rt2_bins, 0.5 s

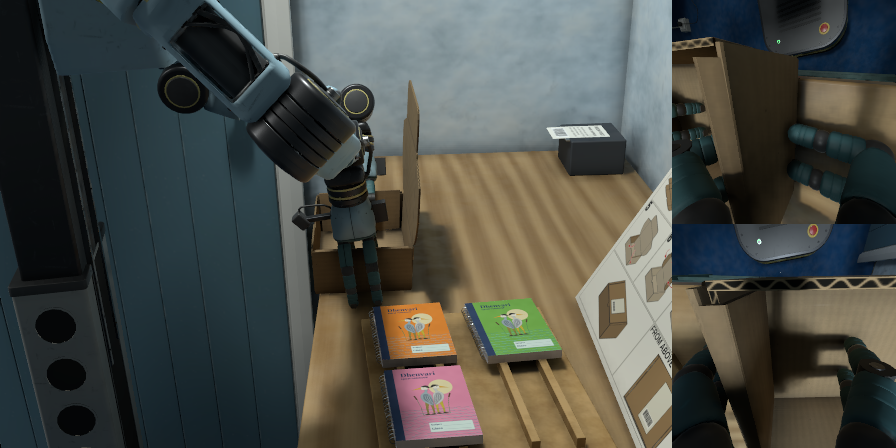R 352 -51 15, 13 -1 -99, 15 99 1, 112, tips 18 -66 131, 19 67 131, -19 66 131, -19 -66 131. L 379 148 11, -6 -41 -91, 14 90 -42, 16, tips 19 11 108, 19 -21 109, -19 -21 109, -19 11 107. Base. Camera 190 -1175 610, 10 91 -40, 99 -13 -5

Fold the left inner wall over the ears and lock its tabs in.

0 128 128 128 128 128 128 22 128 128 128 128 128 128 128 128 128 128 128 128 128 130 118 129 128 127 253 128 131 128 128 135 129 128 134 129 128 131 130 128 128 128
